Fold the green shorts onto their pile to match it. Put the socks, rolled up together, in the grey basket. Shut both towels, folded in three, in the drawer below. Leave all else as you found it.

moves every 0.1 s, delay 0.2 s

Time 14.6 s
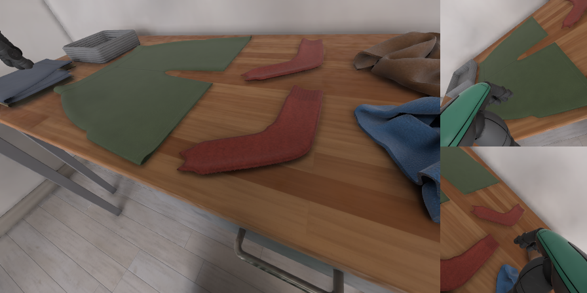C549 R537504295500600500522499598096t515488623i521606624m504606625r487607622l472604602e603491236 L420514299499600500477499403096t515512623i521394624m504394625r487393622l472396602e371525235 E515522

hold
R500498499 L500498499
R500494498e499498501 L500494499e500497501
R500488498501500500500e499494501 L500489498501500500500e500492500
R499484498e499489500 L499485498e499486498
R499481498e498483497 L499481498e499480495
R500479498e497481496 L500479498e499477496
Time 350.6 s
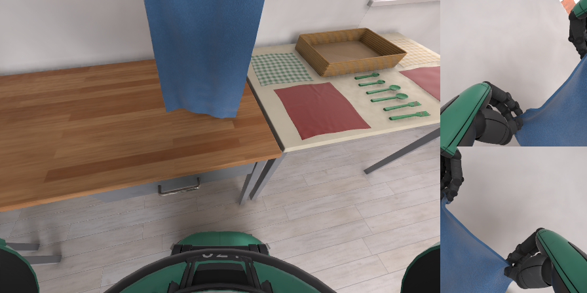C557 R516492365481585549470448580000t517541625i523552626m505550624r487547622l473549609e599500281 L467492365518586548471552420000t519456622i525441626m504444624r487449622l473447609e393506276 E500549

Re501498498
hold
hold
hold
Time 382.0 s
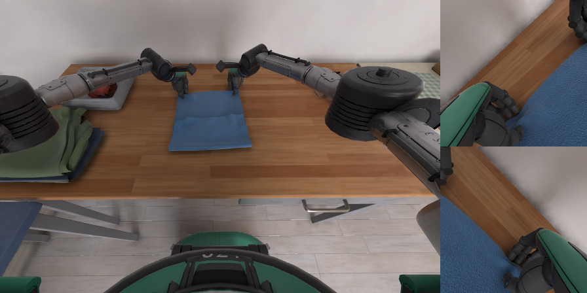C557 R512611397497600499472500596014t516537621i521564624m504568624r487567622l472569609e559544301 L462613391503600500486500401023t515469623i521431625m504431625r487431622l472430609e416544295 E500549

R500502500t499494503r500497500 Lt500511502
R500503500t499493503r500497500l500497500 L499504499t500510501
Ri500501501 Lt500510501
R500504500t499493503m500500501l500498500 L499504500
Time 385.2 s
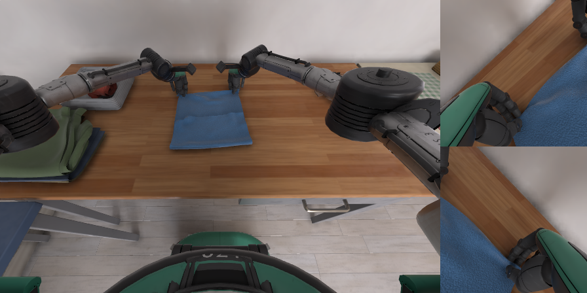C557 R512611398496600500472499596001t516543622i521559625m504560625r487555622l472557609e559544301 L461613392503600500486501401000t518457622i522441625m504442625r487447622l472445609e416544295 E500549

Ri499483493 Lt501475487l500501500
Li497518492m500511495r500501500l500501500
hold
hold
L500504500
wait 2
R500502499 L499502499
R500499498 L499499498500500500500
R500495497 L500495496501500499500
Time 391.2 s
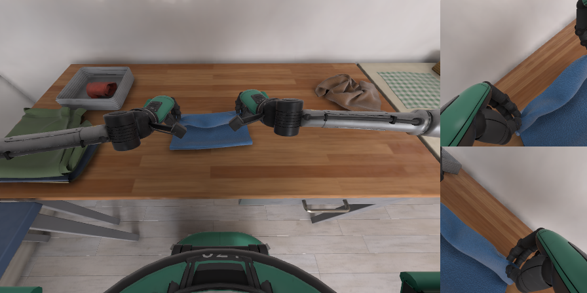C557 R516596344485593533474464590001t516544622i522559625m504560625r487554622l472557609e609540278 L465597337510593535487536408000t517455622i520442626m504447625r487451622l472449609e381543262 E500549

R501516489502500501500 L501516490
R501514491502500501500 L501515491502500499500
R501511493 L500511494
R500508496501500500500 L500508496501500500500
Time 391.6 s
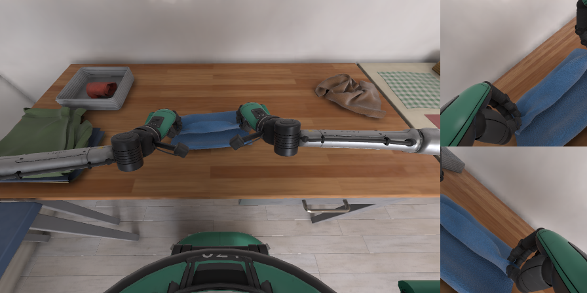C557 R516602339484592536474461589001t515544622i520560625m504560625r487554622l472556609e610544276 L466603333510592538487539409000t517455622i520442626m504447625r487451622l472449609e381545261 E500549

R500504498 L500504498
hold
hold
hold
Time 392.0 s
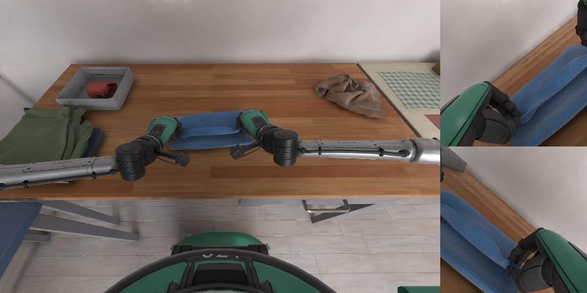C557 R516605338484591537474460588001t515544622i520560625m504560625r487554622l472556609e610546275 L466607331511591540488541410000t517455622i520442626m504447625r487451622l472449609e381547260 E500549

R499499499t503521490i500484495m501491497 L499500499t502478488i500520492m500508496r500499500l500499500
R499499498499500500500t503520491i500485495m501492497e499496503 L499500499499500500500t500490496i501512496m500503499r500496500l500496500
R500499497498500500500t502514494i501488496m500494498r500501500l500501500 L500500498497500500500t498505501i501503498m500497500r500493500l500493500e500495503
R500500496497500499500t500501499i501496498m500498499r500504500l500505500 L500499498496500501500t497509502i500501499m501496500r500493500
R500499495496500499500t499490502i501502500m500502500r500507500l500506500 L500498497496500501500t497515502i499496499m501491500r501493499l500493500
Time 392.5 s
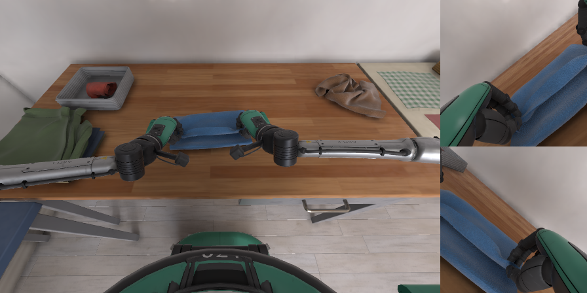C557 R516605337484592536474461588001t516543622i520559625m504559625r487554622l472556609e610545276 L466607331511592538488539409000t518455622i522441626m504446625r487448622l472446609e381546260 E500549

R500499494495500499500t499490502i500501500m500501500l500506500 L500498496495500501500t497512502i499498500m500493501r500495500
R500499494495501499500t499485502i500506500m500506500r500508500l500508500 L500498496495500501500t499510501i500493500m500491501r500491500l500493500
R500499494496501499500t500494501i500503500m500502500r500503500l500504500 L500498496495500500500t500503500i500497500m500497500r500495501
R499498494496500499500t500493500i500507500m500507500r500507500l500507500 L500498495495500500500t501505500i500493500m500494500r500492500l501492500
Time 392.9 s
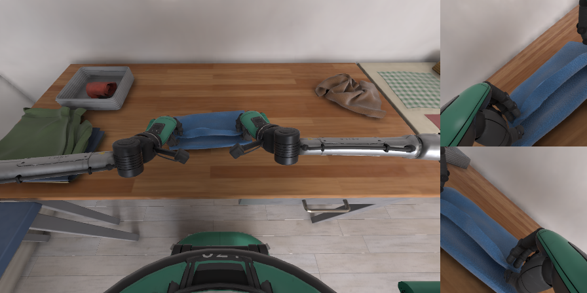C557 R516605334485594530474467591011t515534624i521560625m504560625r487561622l472562609e610544276 L466607329509594532487533407015t515469624i521439625m504438625r488441621l472439609e381545261 E500549

R500498495496500498500t500499500i500502500m500502500r500502500l500502500 L500497495496500501500t501501500i500498500m500499500r500497500l501496500
R500497495496500498500t500494500i500507500m500507500r500507500l500507500 L501497496496500501500t500506500i500494500m500494500r500493500l500492500
R500497495496500499500t500498500i500502500m500502500r500502500l500502500 L501497496496500500500t500502500i500498500m500498500r500498500l500497500
R500496495496500499500t500494500i500506500m500506500r500506500l500507500 L501497495496500500500t500506500i500494500m500494500r500494500l500493500
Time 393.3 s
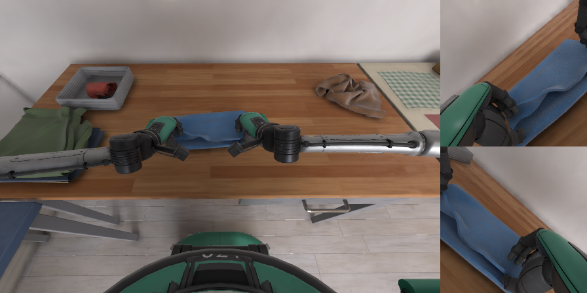C557 R516605332488596524473473593025t515527624i521567625m504567625r487568622l472569609e610542277 L466606327509596525487526404025t515473624i521433625m504433625r487432622l473431610e380543261 E500549

R500497496496500499500t500498500i500501500m500502500r500501500l500502500 L500497496497500501500t500502500i500498500m500498500r500498500l500498500
R500497497t500495500i500505500m500505500r500505500l500505500 L500497497498500501500t500505500i500495500m500495500r500495500l500496500
R500498498499500500500i500503500 L501498498498500500500m500497500
R501499499499500500500
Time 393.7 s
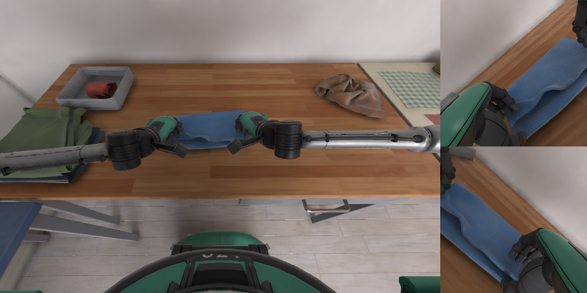C557 R516604330489597520473478594034t515523624i521571625m504571625r487572622l472574609e610541277 L466605325508597521487522403034t515478624i521429625m504428625r487428622l473426610e380543261 E500549

L500499500
R500499500
hold
hold
hold
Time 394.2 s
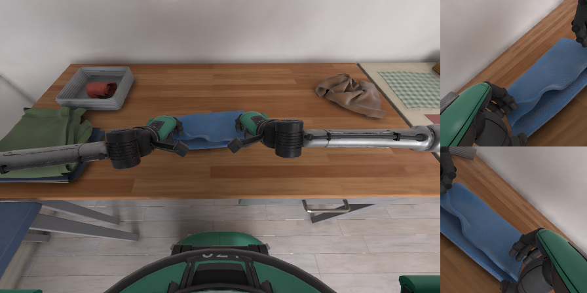C557 R516603329489598519473479594040t515520624i521574625m504574625r487575622l472577609e610541277 L466604325508598520487521403040t515481624i521426625m504425625r487425622l473424610e380542261 E500549

R500498500 L500498500l500499500
R500495500499499500500t500499500i500501500m500501500l500501500 L500495500499501500500t500501500i500499500m500499500r500499500
R500491500498499500500 L500491500498501500500
R500489500498499500500t500498500i500502500m500501500r500501500l500501500 L500488500498501500500t500502500i500499500m500499500r500499500l500498500
R500486501498499499500i500501500m500501500 L500486500498501500500i500499500r500499500
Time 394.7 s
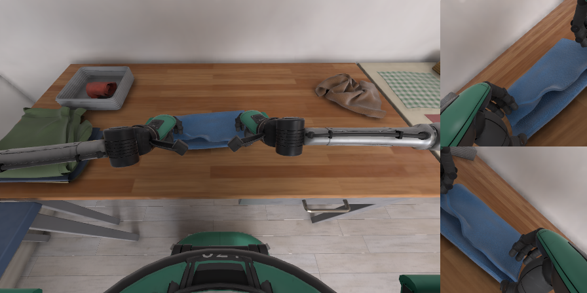C557 R516601329489598517472480594041t515519624i521575625m504575625r487575622l472577609e610539277 L466603325508598518486519403041t515481624i521425625m504425625r487424622l472423610e380541261 E500549

R500485501497498500500i500501500m500501500r500502500l500501500 L500485501497501500500i500499500m500499500r500499500
R500486500497498500500 L501486501497501500500
R501487500497499500500t501499500i500501500m500501500l500501500e501489500 L501487500498501500500t500501500i500499500m500499500r500499500
R500490500 L500490500498501500500
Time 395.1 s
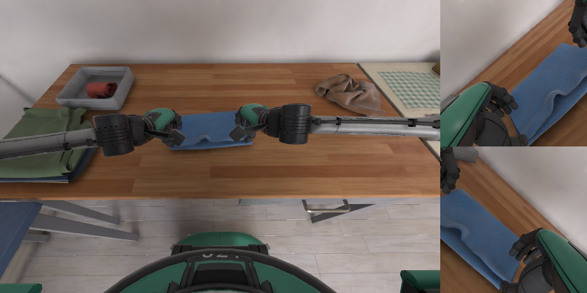C557 R516595329489598513470484594044t514518624i521576625m504576625r487577622l472578609e611536276 L466597325509599515484516403044t515482624i521424625m504424625r487423622l472421610e379539261 E500549

R500493500499499500500 L499493500
L500497500
hold
hold
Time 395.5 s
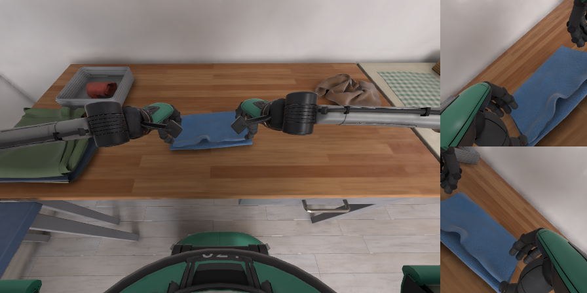C557 R517593329489599511469486594045t515517624i521577625m504577626r487577622l472579609e611534276 L466594325509599513483514402045t515483624i521423625m504423625r487423622l472421610e379538261 E500549

hold
R505498502500498500500 L502499504500498500500
R510496503500496499500 L505497508499496500500
R518495505500494499500 L510496513499493500500
R524494507500492499500 L513495517499491500500t500499500i500501500m500501500r500501500e517501527
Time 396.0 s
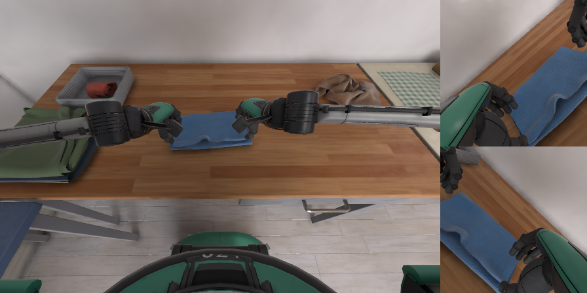C557 R518592330489599511467486593045t515517624i521577625m504577626r487577622l472579609e613533274 L467594326508599513485514402045t515483624i521423625m504423625r487423622l472421610e381538263 E500549

R530492509500490499500 L515495521499488501500e521500532
R532490510500488500500 L516494524499486501500
R534490510501487500500 L517493525499486501500
R534490511501487499500 L517494525499486501500l500501500
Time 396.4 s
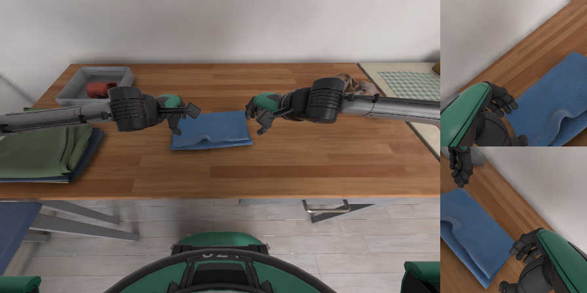C557 R527590332490599510457486589045t515517624i521577625m504577626r487577622l472579609e618531267 L471592332507599512497512401044t515483624i521424625m504424625r487423622l472421610e387538273 E500549

R534490511501488499500 L517493525499486501500
R533490510500488499500 L517493525498486501500t500499500r500501500
R533489510500487499500 L517493525499486501500i500501500m500501500e535497524
R534490510501487499500 L517493525499486501500i500499500m500501500
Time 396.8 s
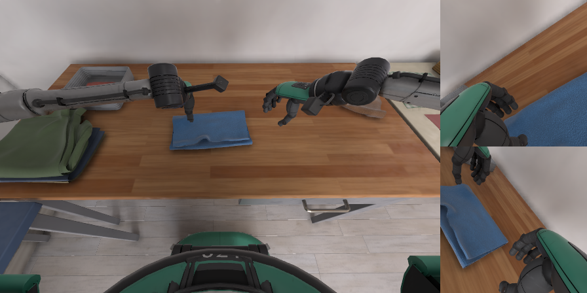C557 R543585338489599509440486578045t515517624i521577625m504577626r487577622l472579609e624528255 L479589345502599510521509403043t515482624i521424625m504424625r487424622l472422610e403540288 E500549

R534490510501487499500 L516494525499486501500t501495500i500502500m500501500
R533490510500487499500 L516494524499487501500t500499500i500501500l500501500
R529491509500488499500 L515494523499488501500
R525492508501490499500 L513494520499489501500
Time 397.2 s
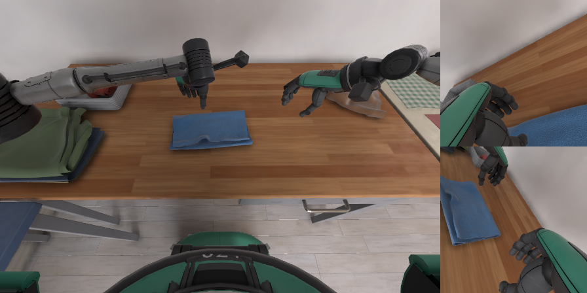C557 R557580342489599508426486565045t515517624i521577625m504577626r487577622l472579609e625528252 L486587356499600507541507409039t515480624i521425625m504425625r487424622l472422610e419539297 E500549

R519494506501493499500 L509496514500492501500
R513496503500495499500 L506497509500494500500
R506497501500497500500 L503498505
hold
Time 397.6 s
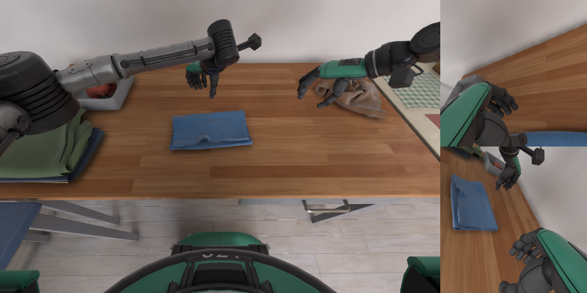C557 R567578346489599508418486555045t515517624i521577625m504577626r487577622l472579609e624528253 L490585363497600506553506415040t515480624i521426625m504425625r487424622l472423610e430538300 E500549

R500500500
hold
hold
B501496499
B501490497
